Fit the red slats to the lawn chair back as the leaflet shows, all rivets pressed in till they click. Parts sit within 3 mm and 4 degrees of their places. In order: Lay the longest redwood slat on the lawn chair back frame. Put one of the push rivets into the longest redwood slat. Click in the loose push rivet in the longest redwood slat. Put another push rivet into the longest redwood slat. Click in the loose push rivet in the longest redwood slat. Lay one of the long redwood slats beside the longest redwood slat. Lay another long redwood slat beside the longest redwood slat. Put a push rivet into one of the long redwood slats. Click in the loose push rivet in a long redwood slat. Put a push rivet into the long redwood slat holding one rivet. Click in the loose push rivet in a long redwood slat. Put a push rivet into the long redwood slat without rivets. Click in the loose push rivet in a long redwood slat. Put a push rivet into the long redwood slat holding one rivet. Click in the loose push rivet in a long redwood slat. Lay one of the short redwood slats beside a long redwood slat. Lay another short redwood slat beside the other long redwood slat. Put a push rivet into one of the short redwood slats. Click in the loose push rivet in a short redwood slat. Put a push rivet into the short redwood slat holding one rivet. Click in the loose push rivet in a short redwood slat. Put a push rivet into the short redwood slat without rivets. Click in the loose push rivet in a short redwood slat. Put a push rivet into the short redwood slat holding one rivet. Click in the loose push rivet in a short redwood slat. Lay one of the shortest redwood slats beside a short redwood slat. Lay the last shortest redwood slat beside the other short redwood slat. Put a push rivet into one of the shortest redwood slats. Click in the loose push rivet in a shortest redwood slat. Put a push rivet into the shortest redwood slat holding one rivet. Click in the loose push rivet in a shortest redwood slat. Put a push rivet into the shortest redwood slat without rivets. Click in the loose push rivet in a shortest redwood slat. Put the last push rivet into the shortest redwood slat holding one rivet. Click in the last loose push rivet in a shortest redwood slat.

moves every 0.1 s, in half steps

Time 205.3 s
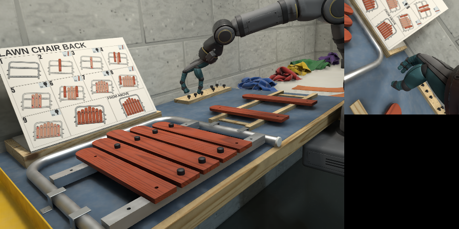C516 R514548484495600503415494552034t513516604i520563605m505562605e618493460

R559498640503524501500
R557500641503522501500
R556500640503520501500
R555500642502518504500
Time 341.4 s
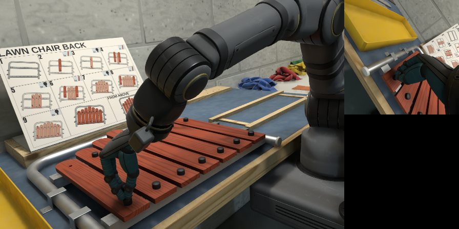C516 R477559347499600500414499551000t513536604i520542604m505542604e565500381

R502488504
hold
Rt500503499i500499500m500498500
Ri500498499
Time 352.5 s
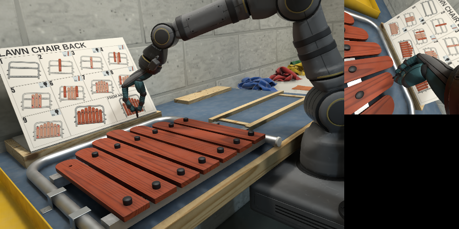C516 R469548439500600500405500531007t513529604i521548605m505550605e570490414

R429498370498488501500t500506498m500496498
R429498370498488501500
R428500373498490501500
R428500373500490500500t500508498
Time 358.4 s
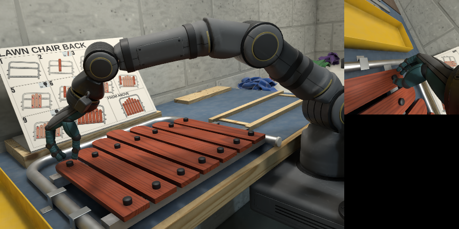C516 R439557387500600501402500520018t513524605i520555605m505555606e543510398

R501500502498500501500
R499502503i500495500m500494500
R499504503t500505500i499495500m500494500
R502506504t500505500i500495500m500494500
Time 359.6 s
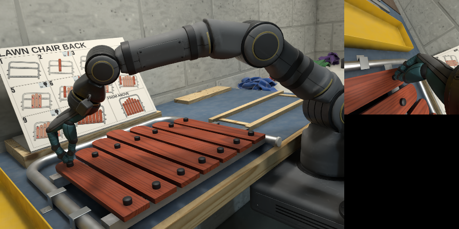C516 R439559387499600500402499520000t513535605i519542605m505543605e543510398

R501500502
hold
hold
Ri499496499
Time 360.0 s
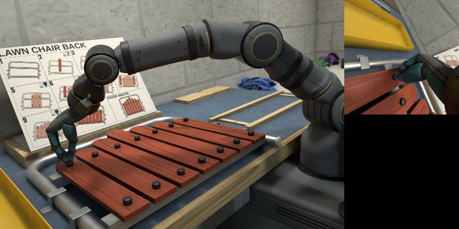C516 R439559387500600500402500520000t513536604i520542605m505541605e543510398

hold
Rt501511496
R501494502
R501482502
R501460502
R501436502
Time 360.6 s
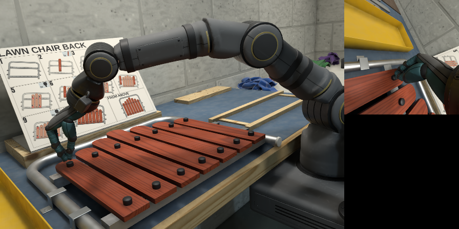C516 R439557387500600500402500520000t513537604i520542605m505541605e543510398

R501432502
R501450502
hold
hold
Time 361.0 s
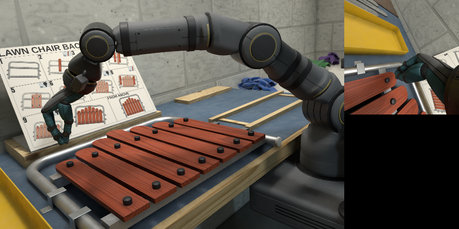C516 R439548387500600500402500520000t513537604i520542605m505541605e542510399

hold
Rt500504499i499499500m500499499
Rt500503499
R505492502t500495500i501506501m500507501
R512482503t500480502i503519502m500517502
R525462506t500473501i502529501m501531501
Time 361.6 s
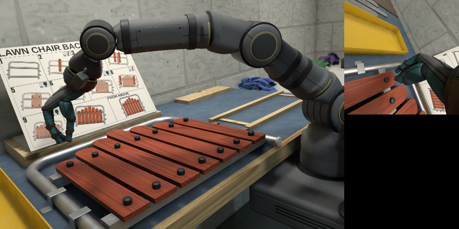C516 R440547387500600500402500520004t513532605i521549606m505548606e543510399

R538442510t500471500i500522500m500524500
R548428512i498516498m500518498
R551424513
R543436511
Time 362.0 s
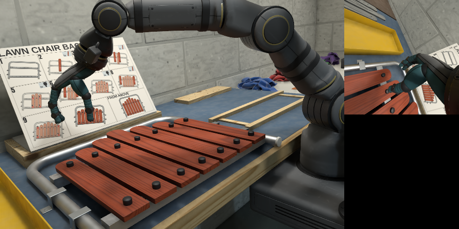C516 R447536389500600500402500520058t513504605i520574606m506575605e549503400

R530452508
R518474505
R508486503
hold
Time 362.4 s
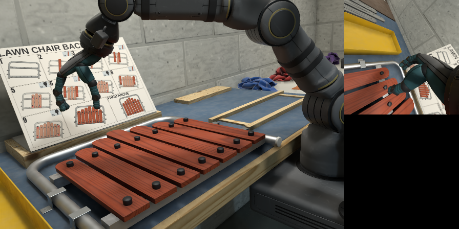C516 R450531389500600500402500520060t513503605i520575605m506575605e552500401

hold
hold
hold
hold
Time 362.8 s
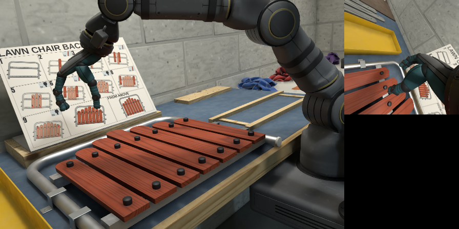C516 R450531389500600500402500520060t513503605i520575605m506575605e552500401

hold
hold
hold
hold
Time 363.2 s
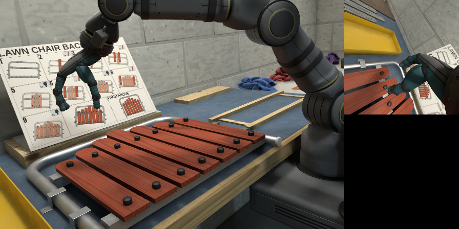C516 R450531389500600500402500520060t513503605i520575605m506575605e552500401

done
